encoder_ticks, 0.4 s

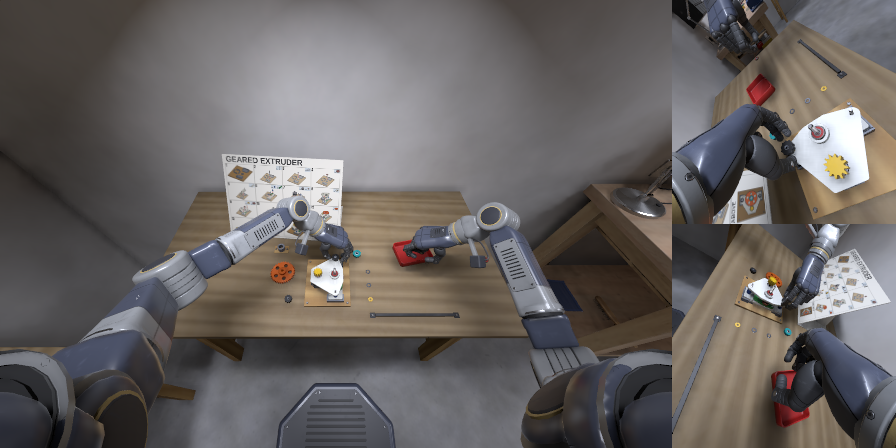R joints 60 42 -63 80 72 -85 -67, 480 -250 127, 0 1 -100, 33 94 1, 11, tips 17 28 106, 17 66 108, 7 44 74, -10 40 66, -22 39 60. L joints 18 56 -79 55 89 -60 -65, 523 1 74, 0 1 -100, 0 100 1, 31, tips 15 -24 124, 24 -70 125, 6 -70 125, -10 -40 66, -21 -39 60. Torso joints 717. Base. Head 0 50. Camera 111 -1 733, 64 0 -77, 0 -100 0
2734,2530,1328,2954,2867,1086,1290,11,17,28,106,17,66,108,7,44,74,-10,40,66,-22,39,60,2254,2687,1153,2678,3062,1365,1310,31,15,-24,124,24,-70,125,6,-70,125,-10,-40,66,-21,-39,60,717,0,0,2048,2048,2617

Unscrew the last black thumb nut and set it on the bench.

2735,2530,1328,2956,2867,1085,1291,11,17,28,107,17,66,107,7,44,74,-10,40,66,-21,39,60,2046,2766,1231,2338,3176,1114,827,31,15,-24,124,24,-70,125,6,-70,125,-10,-40,66,-21,-39,59,717,0,0,2048,2048,2617
